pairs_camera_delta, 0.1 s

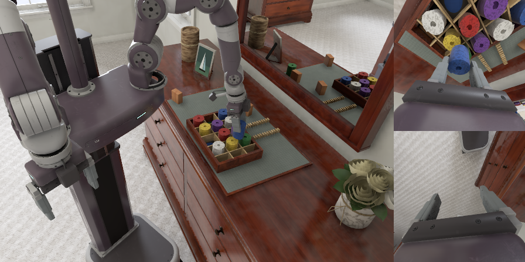R -266 138 622, -2 75 66, 65 -49 58, 94. L 166 -26 1139, 18 75 64, 42 -65 64, 49. Base. Camera 877, 2 -76 -65

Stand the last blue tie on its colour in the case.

R: position x=-1 y=+0 z=+0 rotation rx=-0.1 ry=+0.1 rz=-0.1 | L: position x=-62 y=-6 z=+9 rotation rx=-1.5 ry=-2.5 rz=-1.5 grip=-7 | base forward=+0 left=+0 turn_left=+0.0
